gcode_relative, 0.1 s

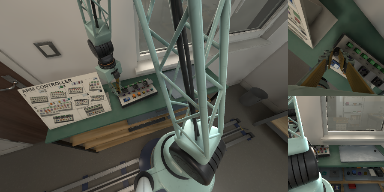R 537 236 924, 0 0 -100, 61 -80 0, 22. Base. Camera 49 187 1495, 55 -18 -82, -31 -95 0

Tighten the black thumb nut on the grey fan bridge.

G91 G1 X0.0 Y0.0 Z0.0 A0.0 B0.0 C-8.9 S13.4
